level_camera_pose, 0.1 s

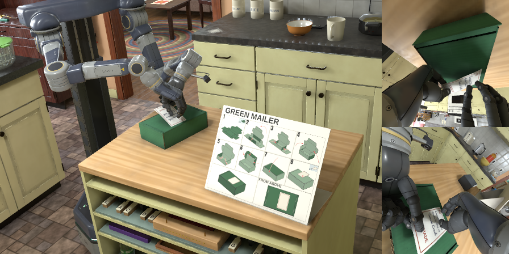R -134 775 1621, 0 100 0, 99 0 -12, 15, tips 15 32 124, 21 62 125, 4 62 126, -12 63 121, -27 65 109. L -179 770 1681, -50 14 -85, 27 -91 -31, 0, tips 16 -42 124, 17 -53 125, 6 -45 63, -10 -43 56, -22 -42 51. Base. Camera 885, -4 46 89, 100 9 0
R466694655500600500599500488015t500500500i500500500m500500500r500500500l500500500 L455693670450514415527409469000t500500500i500500500m500500500r500500500l500500500 B500500500

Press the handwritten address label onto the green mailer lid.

R466697655500600500599500489015m500499500 L455695671450514415527409469000t503490496i501509496r500501500
